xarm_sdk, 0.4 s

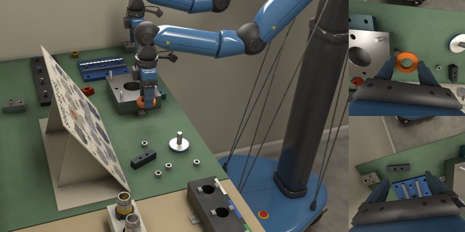R 566 -240 951, 0 0 -100, 0 100 0, 94. L 608 133 946, 0 0 -100, 2 100 0, 61. Base. Camera 868 1286 1711, -24 -78 -58, -96 27 4
right.set_servo_cartesian([566.1, -240.3, 951.3, -180.0, 0.0, 180.0])
right.set_gripper_position(850)
left.set_servo_cartesian([608.1, 133.2, 945.7, 179.8, -0.1, 179.0])
left.set_gripper_position(548)
base.move(0.0, 0.0, 0.0)

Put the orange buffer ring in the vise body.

right.set_servo_cartesian([566.1, -240.0, 951.4, -180.0, 0.0, 180.0])
left.set_servo_cartesian([620.1, 43.6, 967.9, 180.0, -0.1, 179.0])
left.set_gripper_position(452)
